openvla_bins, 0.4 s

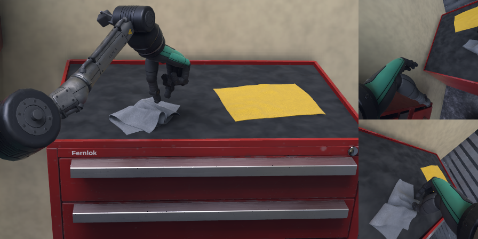R -35 -54 1292, -4 89 45, 66 -32 68, 7, tips 15 30 124, 15 62 125, 7 43 74, -10 40 65, -21 39 59. L -354 -312 1322, -3 90 44, -65 32 -69, 96, tips 15 12 123, 21 -106 124, 4 -106 125, -13 -107 122, -28 -104 102. Camera 1541, 3 -90 -44

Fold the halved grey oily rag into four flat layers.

127 148 142 127 128 128 6 128 130 127 128 127 128 128 128 128 128 128 128 128 128 128 128 128 128 128 128 128 255 128 128 128 128 128 128 128 128 128 128 128 128 128 128 128
